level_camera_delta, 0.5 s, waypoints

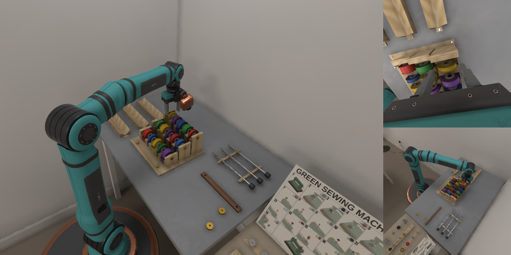R -60 667 1015, 0 100 0, 79 0 61, 61. Camera 811, 4 61 79, 100 -6 0

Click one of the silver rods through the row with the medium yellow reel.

R548446452500487500500
